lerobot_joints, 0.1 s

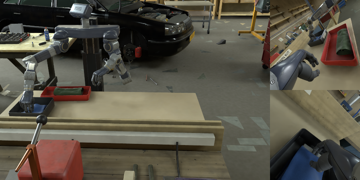R joints 35 77 -81 54 62 -56 23, 696 -268 864, -3 0 -100, 100 -1 -3, 22, tips 15 28 124, 23 66 125, 6 66 125, -10 40 66, -21 39 59. L joints 60 28 -53 125 61 -90 -24, 403 128 938, 17 -21 -96, -60 76 -27, 14, tips 15 -32 124, 24 -61 125, 6 -61 125, -10 -40 66, -22 -39 60. Torso joints 526. Base. Camera 2215 504 1744, -90 -4 -43, -4 100 -1
{"right_j1.pos": 35.2, "right_j2.pos": 76.8, "right_j3.pos": -81.3, "right_j4.pos": 54.1, "right_j5.pos": 61.5, "right_j6.pos": -55.8, "right_j7.pos": 22.8, "right_grip.pos": 23, "right_thumb_x.pos": 15.3, "right_thumb_y.pos": 28.4, "right_thumb_z.pos": 124.4, "right_index_x.pos": 23.4, "right_index_y.pos": 65.7, "right_index_z.pos": 125.4, "right_middle_x.pos": 6.4, "right_middle_y.pos": 65.8, "right_middle_z.pos": 125.1, "right_ring_x.pos": -9.5, "right_ring_y.pos": 40.3, "right_ring_z.pos": 66.3, "right_little_x.pos": -21.5, "right_little_y.pos": 39.2, "right_little_z.pos": 59.3, "left_j1.pos": 60.3, "left_j2.pos": 27.6, "left_j3.pos": -53.5, "left_j4.pos": 125.3, "left_j5.pos": 61.3, "left_j6.pos": -90.5, "left_j7.pos": -23.6, "left_grip.pos": 15, "left_thumb_x.pos": 14.8, "left_thumb_y.pos": -32.0, "left_thumb_z.pos": 123.9, "left_index_x.pos": 24.0, "left_index_y.pos": -60.8, "left_index_z.pos": 124.8, "left_middle_x.pos": 5.9, "left_middle_y.pos": -61.2, "left_middle_z.pos": 125.2, "left_ring_x.pos": -9.6, "left_ring_y.pos": -40.0, "left_ring_z.pos": 66.4, "left_little_x.pos": -21.6, "left_little_y.pos": -38.8, "left_little_z.pos": 59.8, "t1.pos": 526.0, "forward.pos": 0.0, "left.pos": 0.0, "turn_left.pos": 0.0}

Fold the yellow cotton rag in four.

{"right_j1.pos": 34.9, "right_j2.pos": 77.7, "right_j3.pos": -80.7, "right_j4.pos": 54.0, "right_j5.pos": 62.1, "right_j6.pos": -56.9, "right_j7.pos": 22.5, "right_grip.pos": 23, "right_thumb_x.pos": 15.4, "right_thumb_y.pos": 28.2, "right_thumb_z.pos": 124.7, "right_index_x.pos": 23.4, "right_index_y.pos": 66.4, "right_index_z.pos": 125.4, "right_middle_x.pos": 6.4, "right_middle_y.pos": 65.6, "right_middle_z.pos": 125.1, "right_ring_x.pos": -9.6, "right_ring_y.pos": 40.3, "right_ring_z.pos": 66.4, "right_little_x.pos": -21.3, "right_little_y.pos": 39.3, "right_little_z.pos": 59.3, "left_j1.pos": 60.4, "left_j2.pos": 27.5, "left_j3.pos": -53.5, "left_j4.pos": 125.4, "left_j5.pos": 61.3, "left_j6.pos": -90.5, "left_j7.pos": -23.6, "left_grip.pos": 15, "left_thumb_x.pos": 14.9, "left_thumb_y.pos": -31.8, "left_thumb_z.pos": 123.9, "left_index_x.pos": 24.0, "left_index_y.pos": -60.9, "left_index_z.pos": 124.8, "left_middle_x.pos": 5.9, "left_middle_y.pos": -61.3, "left_middle_z.pos": 125.1, "left_ring_x.pos": -9.6, "left_ring_y.pos": -40.1, "left_ring_z.pos": 66.4, "left_little_x.pos": -21.4, "left_little_y.pos": -38.7, "left_little_z.pos": 59.8, "t1.pos": 526.1, "forward.pos": 0.0, "left.pos": -0.1, "turn_left.pos": 0.0}
